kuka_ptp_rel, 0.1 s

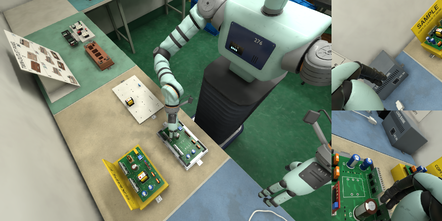R joints 51 27 -48 102 63 -81 48, 482 14 82, 1 5 -100, 73 69 4, 29, tips 12 19 104, 18 61 105, 3 60 105. L joints 82 105 -57 121 113 -81 66, 442 348 345, 0 0 -100, -100 0 0, 81, tips 13 10 103, 18 -89 104, 3 -90 105. Torso joints 273. Base. Camera 645 225 767, -26 -41 -87, -78 62 -7

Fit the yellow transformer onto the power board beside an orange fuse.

R: PTP_REL {A1 -1.33, A2 2.49, A3 1.23, A4 1.57, A5 -0.30, A6 -0.48, A7 1.84}
R: GRIP(43.4)
R: SET_thumb({thumb_x 0.5, thumb_y -4.6, thumb_z 0.0})
R: SET_index({index_x 0.0, index_y 4.0, index_z 0.0})
R: SET_middle({middle_x 0.0, middle_y 4.4, middle_z 0.0})
